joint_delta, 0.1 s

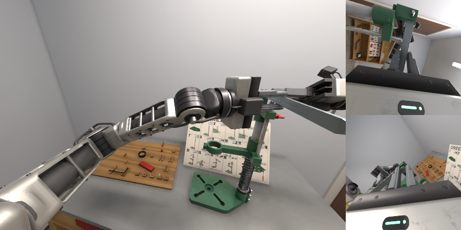R joints 96 35 -78 51 -9 78 -45, 565 -114 450, -6 100 0, 87 5 -49, 15. L joints 80 28 -60 114 -132 33 129, 464 -89 448, 48 -88 3, 0 3 100, 19. Torso joints 415. Base. Head 22 20. Camera 126 35 509, 87 36 -34, 38 -92 0

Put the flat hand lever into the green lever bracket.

R500500500500500499500490 L500500500500500500500512 B500500500
